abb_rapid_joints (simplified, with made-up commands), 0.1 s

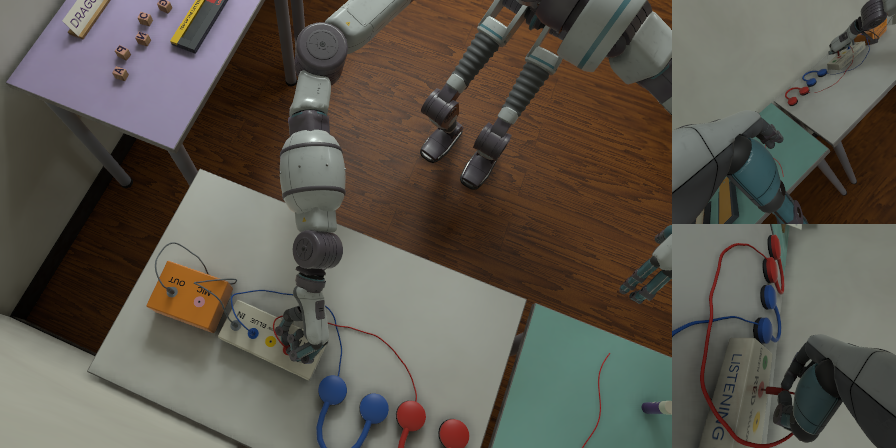R joints 125 12 -101 54 48 -23 -8, 1124 45 847, 76 -25 -60, 37 92 9, 0, tips 26 43 133, 28 68 136, 9 56 79. L joints 30 68 46 123 77 -99 16, 531 553 1002, 0 0 -100, -100 0 0, 119, tips 21 13 152, 30 -130 154, 6 -130 154. Torso joints 270. Base. Camera 1167 222 2106, -26 -20 -94, -61 79 0
T_ROB_R: MoveAbsJ [125.4,12.0,-101.2,54.4,48.0,-23.3,-8.2], v10, fine, tool0;
T_ROB_R: g_MoveTo 0.0;
T_ROB_R: Set_thumb [25.5,43.3,133.3];
T_ROB_R: Set_index [27.6,67.8,136.2];
T_ROB_R: Set_middle [8.9,56.2,78.6];
T_ROB_L: MoveAbsJ [30.1,67.8,46.0,123.1,76.7,-98.7,16.4], v10, fine, tool0;
T_ROB_L: g_MoveTo 119.0;
T_ROB_L: Set_thumb [21.4,13.5,151.9];
T_ROB_L: Set_index [29.9,-129.6,153.6];
T_ROB_L: Set_middle [5.8,-130.1,154.5];
Set_torso [269.8];
Set_base [0.0,0.0,0.0];

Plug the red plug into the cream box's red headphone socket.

T_ROB_R: Set_thumb [26.0,48.2,130.7];
T_ROB_R: Set_index [28.3,63.6,134.1];
T_ROB_R: Set_middle [8.9,56.3,78.6];
Set_base [0.1,-0.1,0.0];
